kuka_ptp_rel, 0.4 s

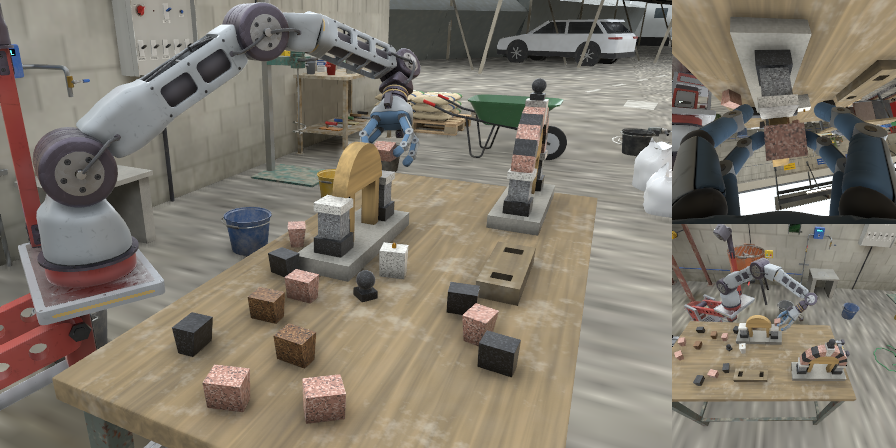R joints 2 53 56 -33 106 55, 897 -148 156, -55 -51 -67, 60 -79 11, 68, tips 18 -42 147, 18 42 146, -18 28 146, -18 -29 146. Torso joints 346. Base. Camera 174 -1028 423, 52 78 -35, 83 -56 0

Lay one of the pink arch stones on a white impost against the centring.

PTP_REL {A1 0.41, A2 -0.64, A3 4.19, A4 -0.01, A5 -2.46, A6 1.27}
GRIP(68.0)
